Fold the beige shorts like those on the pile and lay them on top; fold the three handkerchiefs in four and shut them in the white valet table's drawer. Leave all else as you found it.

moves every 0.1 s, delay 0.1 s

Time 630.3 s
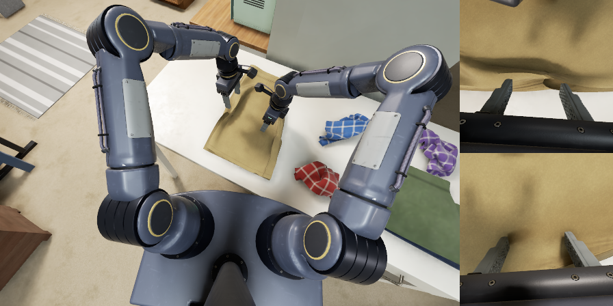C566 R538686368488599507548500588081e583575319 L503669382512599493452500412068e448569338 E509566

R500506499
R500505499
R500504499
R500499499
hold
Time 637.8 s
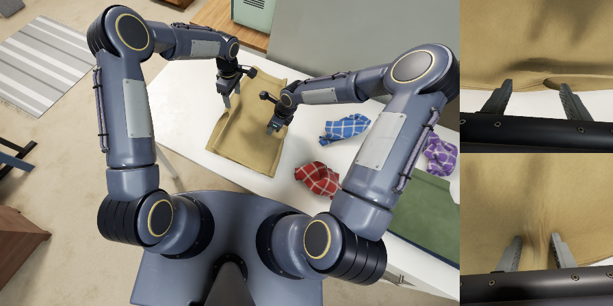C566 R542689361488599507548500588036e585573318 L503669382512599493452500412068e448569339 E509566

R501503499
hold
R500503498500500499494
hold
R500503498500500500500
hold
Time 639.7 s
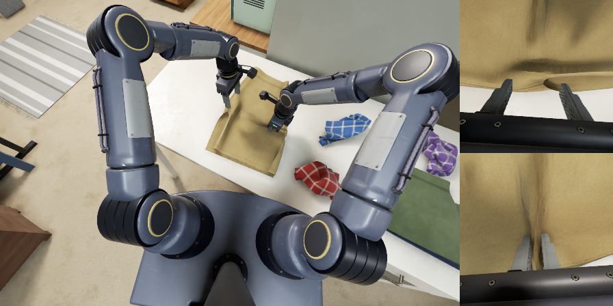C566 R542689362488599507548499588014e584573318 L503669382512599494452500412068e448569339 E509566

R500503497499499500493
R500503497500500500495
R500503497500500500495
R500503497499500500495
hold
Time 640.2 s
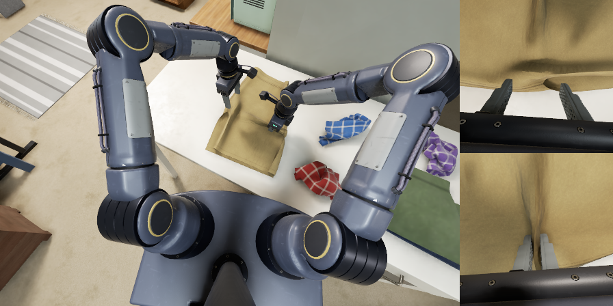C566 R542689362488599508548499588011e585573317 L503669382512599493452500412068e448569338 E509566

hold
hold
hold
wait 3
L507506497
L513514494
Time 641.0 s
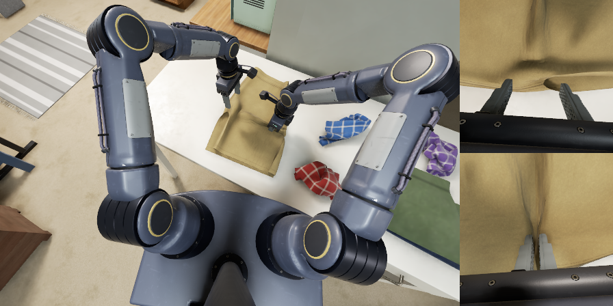C566 R542689362488599507548499588008e585573317 L503669382512599494452500412068e448569338 E509566

L515518493
L512518494500500500497
L508518496
L504519498
L501520499
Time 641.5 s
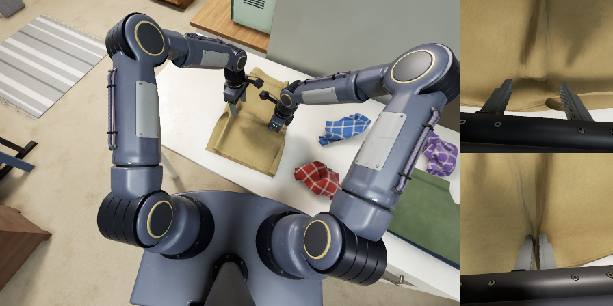C566 R542689362488599507548499588008e585573317 L509679380512599493452500412068e454574341 E509566

L500520499
L500512500
hold
hold
hold
hold
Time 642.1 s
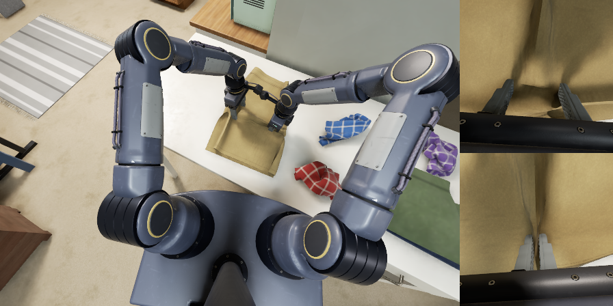C566 R542689362488599507548499588008e585573317 L509685380512599493452500412065e455579343 E509566

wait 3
L500502499
L500504499
L499505499
L499504499
L500504498
L500505499
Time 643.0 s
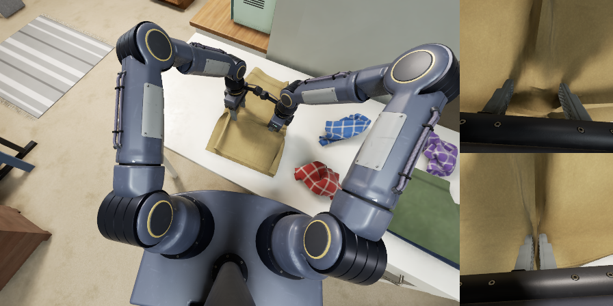C566 R542689362488599507548499588008e585573317 L509687380512599493452500412065e455580344 E509566

L500505499
L500505499
R500499499500500500500 L500499499
hold
hold
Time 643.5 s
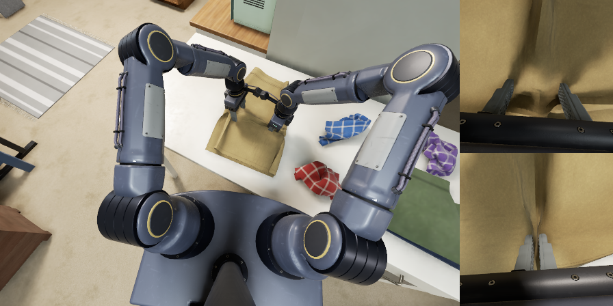C566 R542689362488599507548499588008e585573318 L509689380512599493452500412065e456581344 E509566

hold
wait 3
L500502499
hold
L500503499
hold
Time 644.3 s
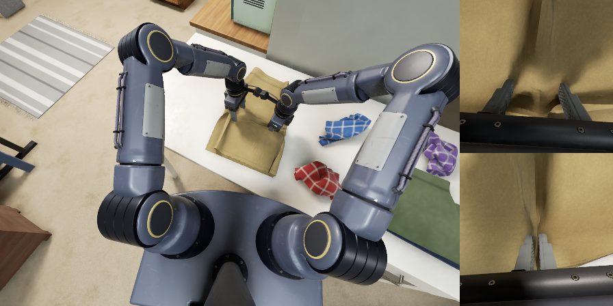C566 R542688362488599507548500588008e585573317 L509689380512599493452500412065e456581344 E509566

hold
L500503499500500500494
hold
L500504499
hold
L500503499
hold
L499503498500500500494
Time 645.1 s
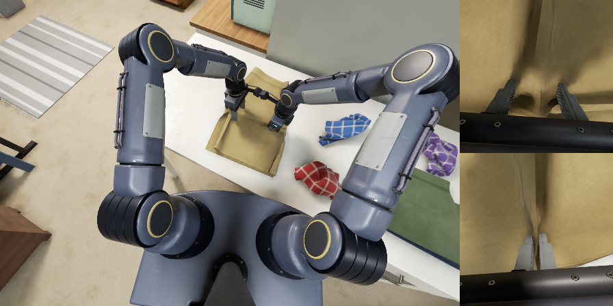C566 R542688362488599507548500588008e585573318 L509689380512599493452500412060e456581344 E509566

hold
L499504498
hold
L499503498500500500493
hold
L499504499
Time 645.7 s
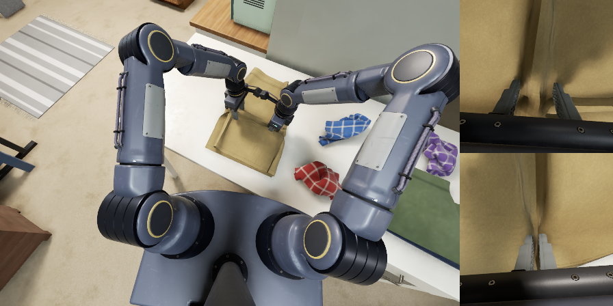C566 R542688362488599507548500588008e585573317 L509689380512599494452500412048e456581344 E509566

hold
L499504499500500500494
L499503499
hold
L499504499
L499504499500500500493
hold
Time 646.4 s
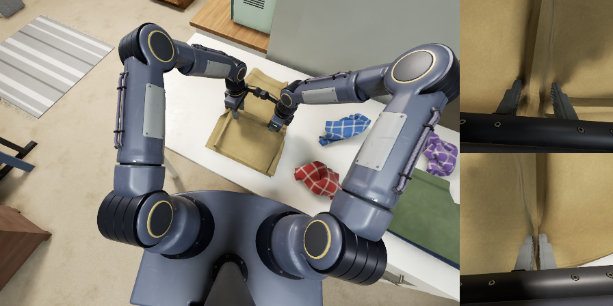C566 R542688362488599507548500588008e585573318 L509689380512599494452500412036e456581344 E509566

L499503498
hold
L499504499500500500494
hold
L499503499499500500493
hold
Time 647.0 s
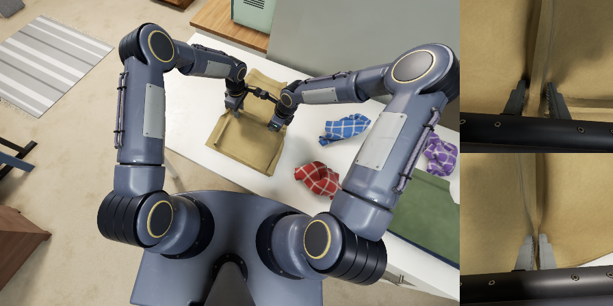C566 R542688362488599507548500588008e585573318 L509689380512599494452500412030e456581344 E509566

L499504498
hold
L499504498500500500494
hold
hold
hold
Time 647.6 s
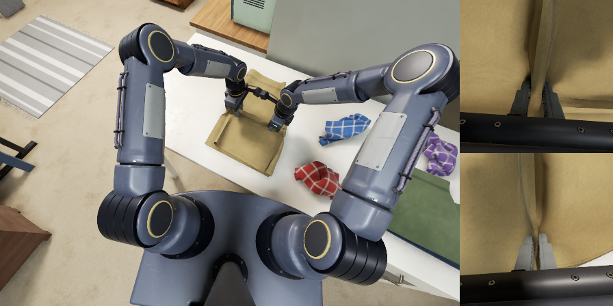C566 R542688362488599507548500588008e585573318 L510689380512599494452500412018e456581344 E509566

L500499499500500500500
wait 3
L499500499
L499501499
hold
L499502499
hold
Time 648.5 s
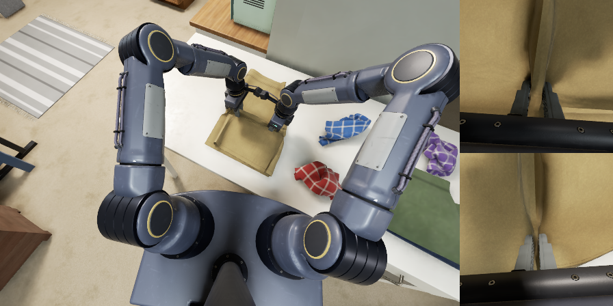C566 R542688362488599507548500588008e585573317 L510689380512599494452500412018e456581344 E509566

L499502499500500500493
L499503499
hold
L499502499500500500504
hold
L499503499
L499503499500500500490
L499503499500500500493
hold
L499502499
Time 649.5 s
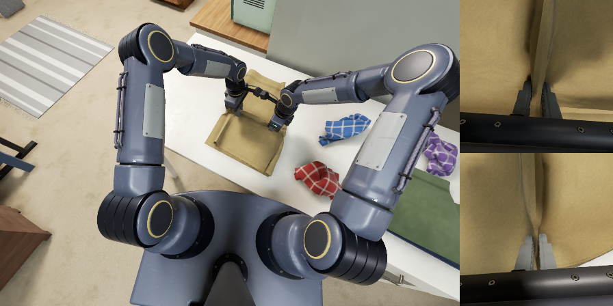C566 R542688362488599507548500588008e585573318 L510689380512599494452500412014e456581344 E509566

hold
L499503498500500501494
L499502498500500501494
L499502498499500500494
L499503498
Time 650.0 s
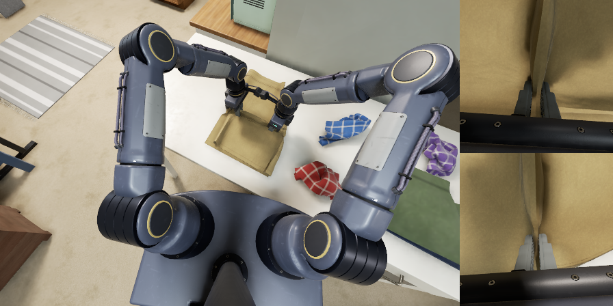C566 R542688362488599507548500588008e585573317 L510688380512599494452500412011e456581344 E509566

L499503499500500500500
hold
hold
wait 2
R499491499 L499494498
R499483498 L498486497
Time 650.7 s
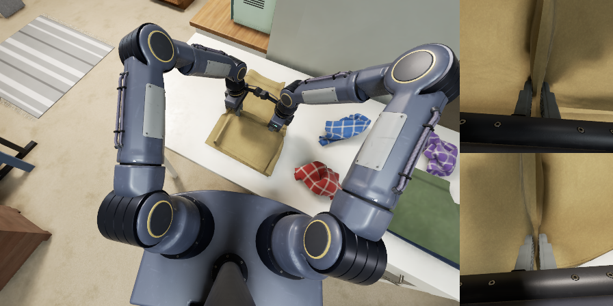C566 R542688362488599507548500588008e585573317 L510689380512599494452500412011e456581344 E509566

R499479498 L499480497
R499480498 L499479497
R499479498 L499479498
R499479498 L498479498
R499480497 L498479498499500500500
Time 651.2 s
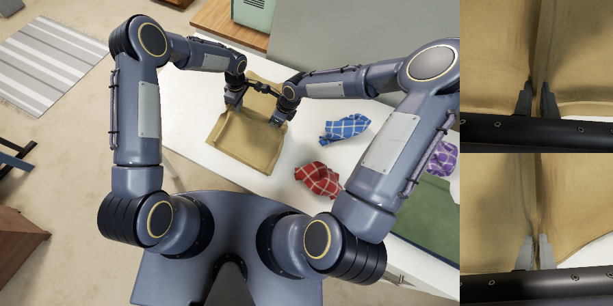C566 R542680361488599507548500588008e586567313 L509681379512599494452500412011e454575341 E509566

R499480497 L499479498
R499480498 L499480498
R499480498 L499479498500501500500
R499479498 L499479497
R499479498 L499479498
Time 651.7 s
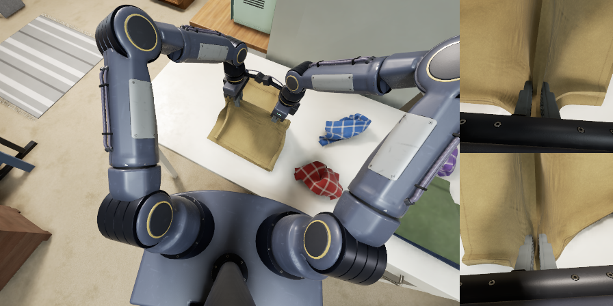C566 R541668360488599507548500588008e586561308 L508669378512599493452500412011e452569338 E509566

R499480498 L499480497
R499480498 L499479498
R499480498 L498480497
R499481498 L499480498
R500487498 L499487498
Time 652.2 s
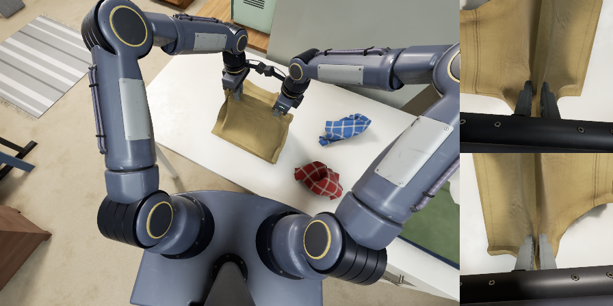C566 R541659359488599507548500588008e587556303 L508660378512599493452500412011e450563335 E509566

hold
hold
hold
hold
hold
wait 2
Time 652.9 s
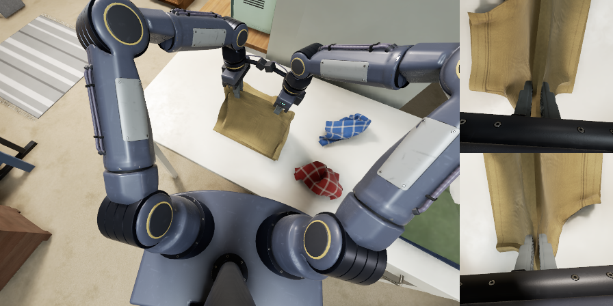C566 R541655359488599507548500588008e587554301 L508656377512599493452500413011e450562334 E509566

hold
R500490499 L500489499501500499500
R500480499502500499500 L500480499502500499500
R500475499503500498500 L499475498503500499500
R499475499503500498500 L499475499503500499500
R500476499502500499500 L500475500502500498500
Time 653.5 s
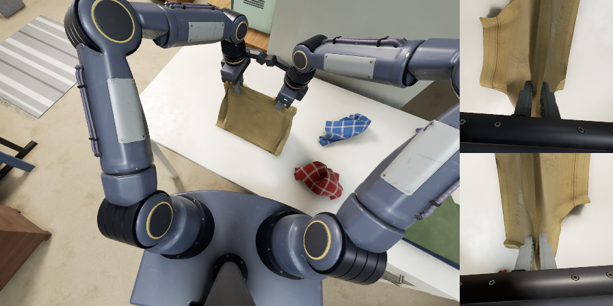C566 R541648359489599509548497588008e586551298 L508649377513599495452502413011e448558331 E509566

R500477499502500499500 L500476500502500498500
R500476499503500499500 L499475499502500499500
R499475499503500498500 L499475499503500499500
R500476499502500498500e500495491 L500476499503500499500
R500476500502500498500e501495491 L500475499503500499500
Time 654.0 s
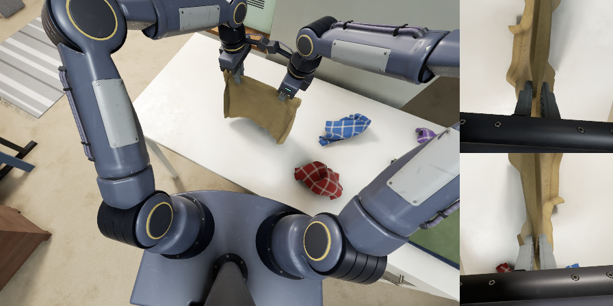C566 R541635359492599514548492588008e585545291 L508635378516599500452508413011e445553326 E509566

R501476499502501499500 L500475499502500499500
R500476499503500499500 L500475499502500498500
R499476499503500499500 L500475499503500498500
R499476499503500498500 L499475499503500499500
R500476499502500498500 L499475499503500499500
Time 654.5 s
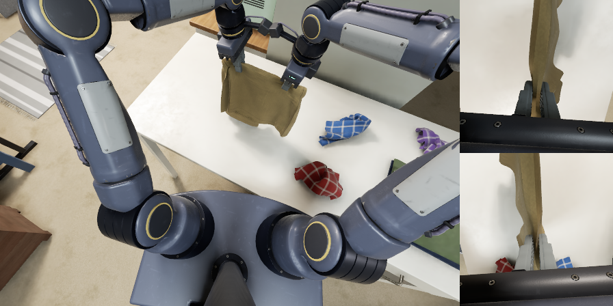C566 R541622359494598518548487587008e585542286 L508623378519598505452514413011e443548321 E509566

R500476499502500498500 L500476499502500498500
R500476499503500499500 L500476499502500498500
R500475499503500499500 L500475499503500499500
R500476499502500498500 L500475498503500499500
R500477499502500498500 L500476499502500499500
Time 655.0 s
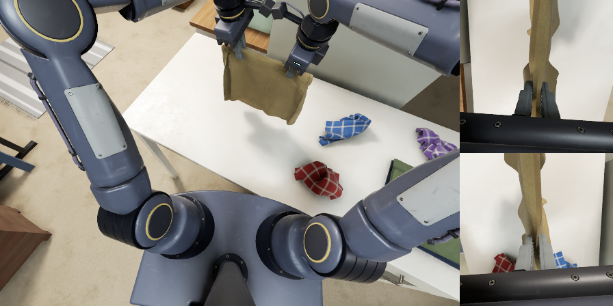C566 R541611360496597522547482586008e584539281 L508611378521597509453518414011e442544316 E509566

R500486499502500499500 L499485499501500499500
R500494499 L499494499
R500499499
hold
hold
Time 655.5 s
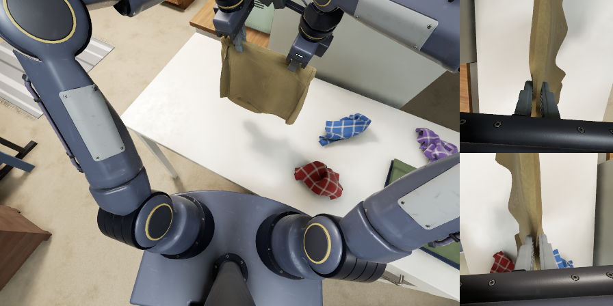C566 R541605360497597524547480586008e583538279 L508605378522597511453520414011e441543314 E509566

hold
hold
B499497497
B498488491
B496477483
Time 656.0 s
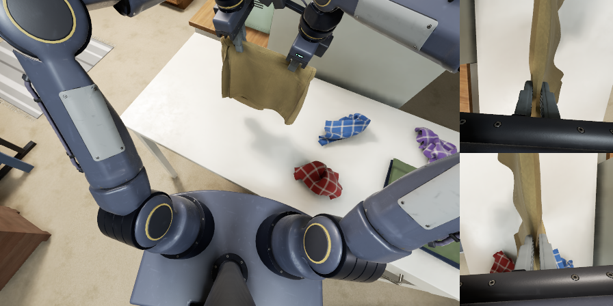C566 R541605360498597524547480586008e583538278 L508605378522597511453520414011e442543314 E509566

B494467474
B492458466
B490450460
B488443454
B487438450
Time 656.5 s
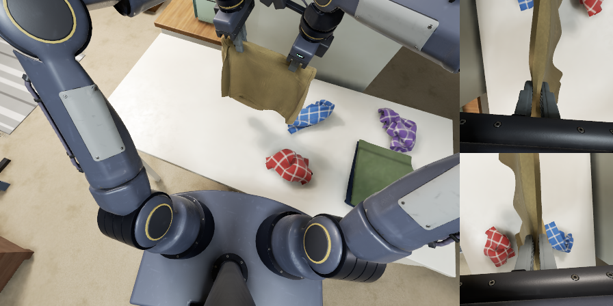C566 R542605359498597524547480586008e584538278 L508605377522597511453520414011e442543314 E509566

B486435448
B485433447
B485432445
B486434447
B487439451
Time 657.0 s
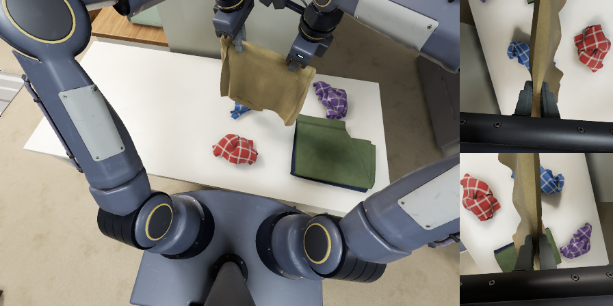C566 R541605359498597524547480586007e583538278 L508605377522597511453520414011e441543314 E509566

B488443455
B490451460
B492459467
B494468475
B496480484
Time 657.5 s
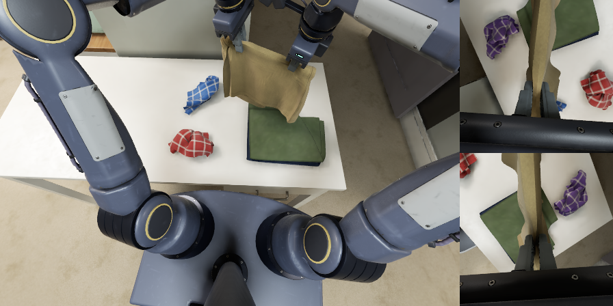C566 R541605360497597525547480586007e580538280 L508605378522597511453520414011e438543314 E508566

B498491492
hold
hold
hold
hold
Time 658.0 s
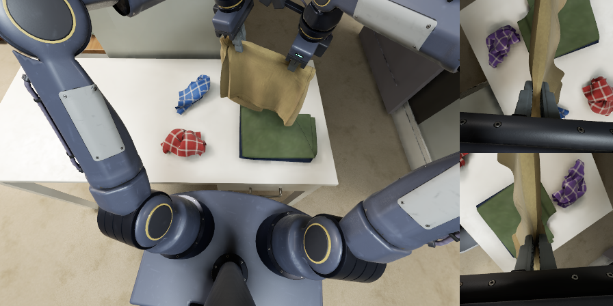C566 R541605360498597524547480586007e583538279 L508605378522597511453520414011e441543314 E509566

hold
hold
hold
hold
hold
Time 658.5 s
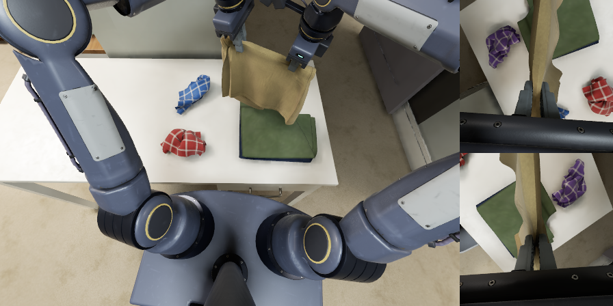C566 R541605360498597524547479586007e583538279 L508605378522597511453520414011e441543314 E509566

hold
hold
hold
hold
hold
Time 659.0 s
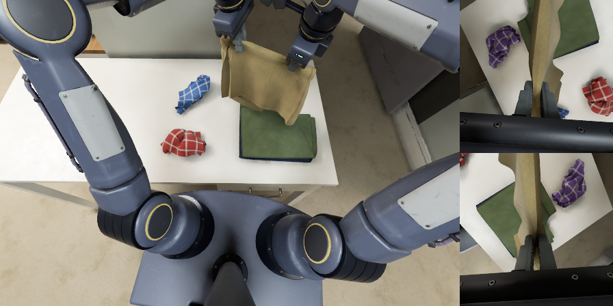C566 R541605360498597524547479586007e583538279 L508605378522597511453520414011e441543314 E509566

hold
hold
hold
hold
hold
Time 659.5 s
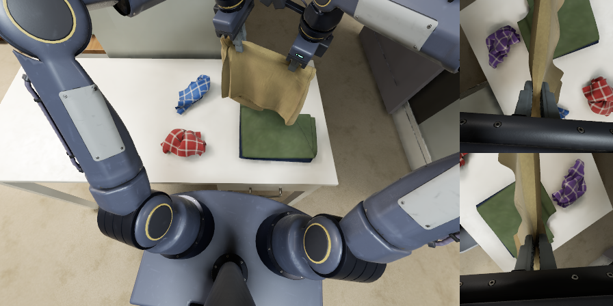C566 R541605360498597524547479586007e583538279 L508605378522597511453520414011e441543314 E509566

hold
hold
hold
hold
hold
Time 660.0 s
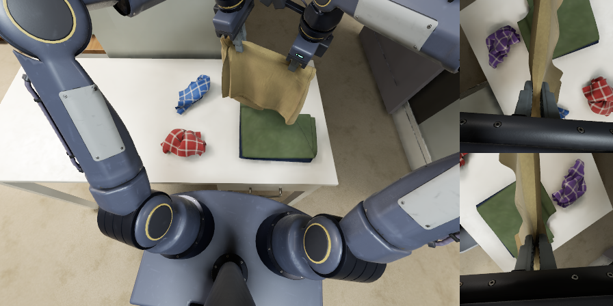C566 R541605360498597524547479586007e583538279 L508605378522597511453520414011e441543314 E509566

R504501507501498500500 L503501504501498500500
R509502515501495500500 L507502509501495500500
R511503519501494500500 L509503511501494500500
R511503519502494499500 L509503511501494499500
R510503518502495499500 L509502510502494499500
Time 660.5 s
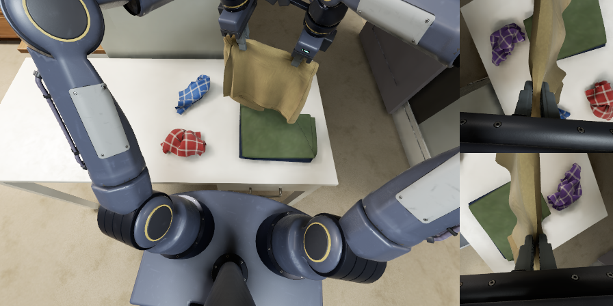C566 R545607366496597525541478589007e584539282 L511607382521597513459521411011e444544316 E509566

R510502517502495500500 L508502510502494500500
R510502518502494500500 L508502511502494500500
R510502519502494499500 L509502511502494499500
R510503518501494499500 L508503511502494499500
R510503518501494500500 L508503510501494500500
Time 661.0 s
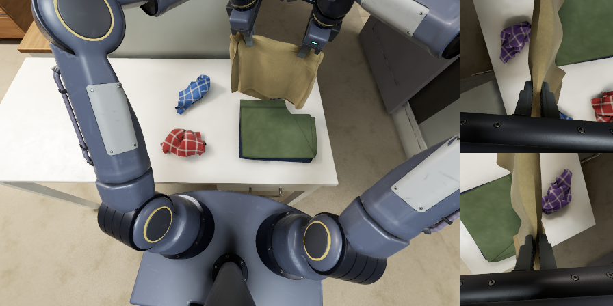C566 R550608376494596527531476592007e585544288 L515608388521596519469524408011e449546320 E509566

R510503518502494500500 L509502510501494500500
R510502518502494500500 L508502511502494500500
R510502518502495499500 L508502510502494499500
R510502518502494499500 L508502510502494499500
R510503518502494499500 L507503511502494500500
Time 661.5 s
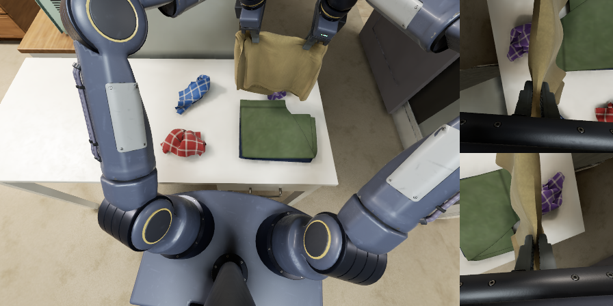C566 R556610387492595529521473594007e587549295 L520610394519596523479526406011e455549323 E509566

R510502518502494500500 L508502511502494500500
R510503518502494500500 L509502510501494499500
R510502517502494500500 L508502510501494499500
R510502518502494499500 L507503511502494500500
R510502518502494499500 L508503511502494500500
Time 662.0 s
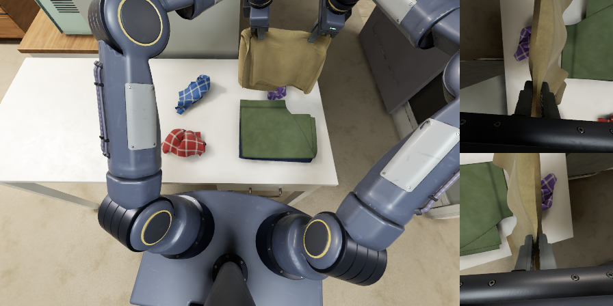C566 R561612396489595530511471595007e588555302 L524612400517595526489528405011e462553326 E509566

R509503518502494499500 L508502511502494500500
R509503517501495499500 L507502510502495499500
R505501510501496500500 L504501506501497499500
L500499501
R500498499
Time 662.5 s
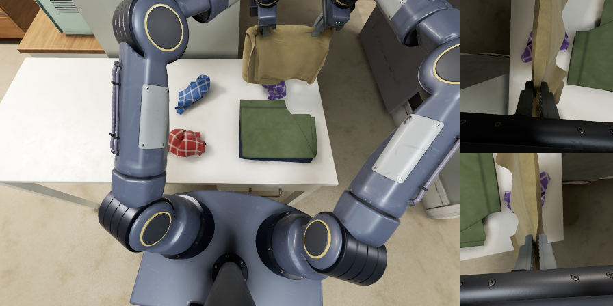C566 R566614404486594531501469595007e587562308 L528614405515594530498531405009e468557328 E509566

hold
hold
hold
hold
R499503493500500499500 L499503493
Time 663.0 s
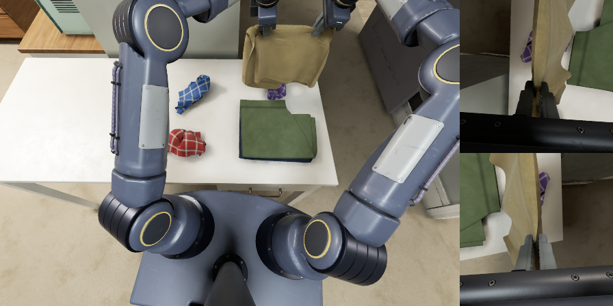C566 R566614405486594531502469595007e587562309 L528614405515594530498531405009e468557328 E509566

R499507487 L498507488
R500509485 L498509486
R500510486 L499509486
R500511486 L499510487500499501500
R499510487e509500493 L498509487
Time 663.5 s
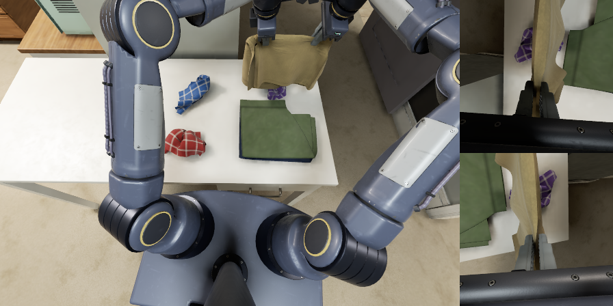C566 R566619399487594531501469595007e590560304 L528619400515594530498531405009e465554326 E509566

R499510487 L498510487
R500511488 L498511488
R500511488 L499512489501500500500
R499512488501500500500 L499512489
R500513489 L499512489501500500500
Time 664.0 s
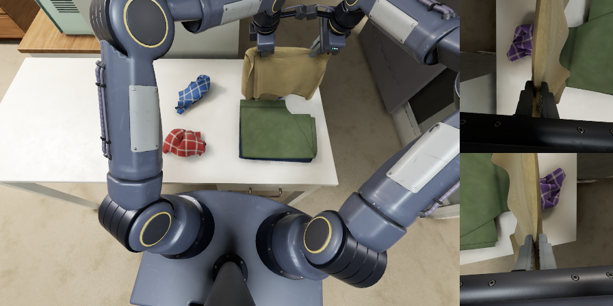C566 R566624394487594531501469595007e594558300 L528624394514594531498531405009e464551324 E509566

R500513490 L499512489
R499513490501500499500 L499513490501500499500
R499513490 L498513490
R499513489501500500500 L498513489501500500500
R500513489 L499513489
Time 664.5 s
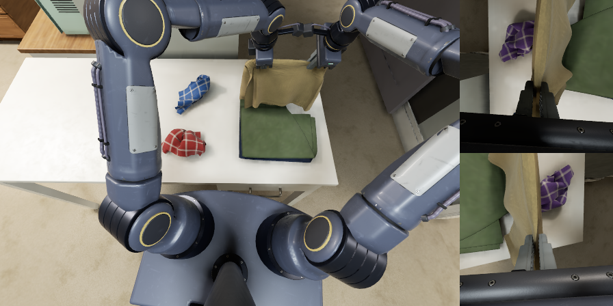C566 R566632388487594533502467594007e596557297 L528632389514594532499533405009e463550322 E509566

R500513489501500500500 L499513489501500500500
R499511489 L499512489501500500500
R499511488501500499500 L498512488502500500500
R500511488502500499500 L499511488502500500500
R500512488502500500500 L499510488502500500500
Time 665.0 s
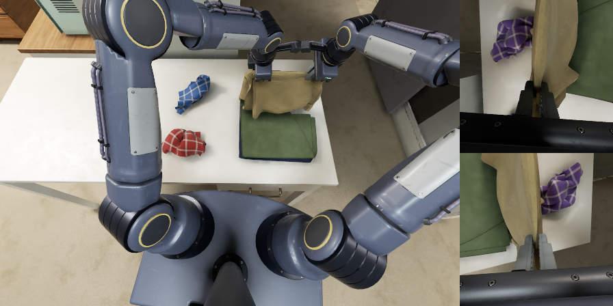C566 R566639383487593534502466594007e598556294 L528639384514593534498534406009e464549321 E509566

R499511488502499500500 L498510488502500500500
R499510488502500500500 L498511488502500500500
R499510487503500500500 L499510487502500500500
R500510487 L499510487502500500500
R500510486502500499500 L499510487503500500500
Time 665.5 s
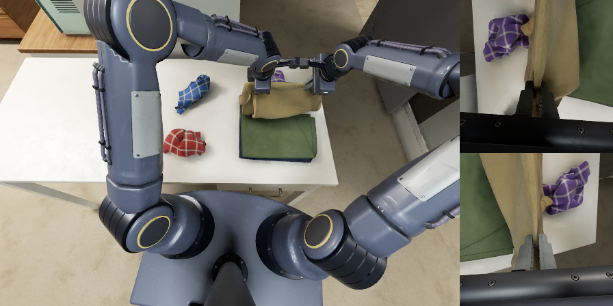C566 R566645377487592538502462592007e599554291 L528645378514592537498538407009e467547318 E509566

R499510487502500499500 L499510487
R499510487502500500500 L498509486502499500500
R499509487502500500500 L498509486502499500500
R500509486502500500500 L499509486502500500500
R499509486503499500500 L498509486502500500500
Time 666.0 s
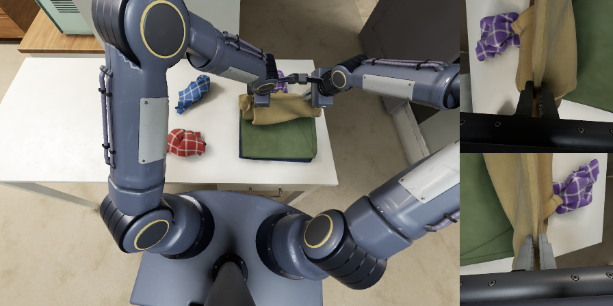C566 R566651370487590541502459591007e599552288 L528651371514590541499542409009e472545314 E509566

R499508486 L498508487502500500500
R499504491501500499500 L499505491502500500500
hold
hold
hold
